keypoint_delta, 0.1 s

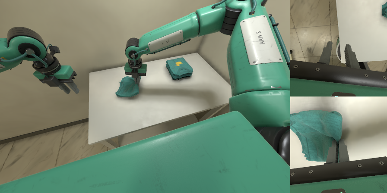R -47 457 423, 1 100 1, 99 -1 -11, 4. L -328 362 281, 0 100 -1, 100 0 3, 30. Camera 531, 0 82 57, 100 0 0

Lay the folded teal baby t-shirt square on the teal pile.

R493479501504500498495501499 L500500500
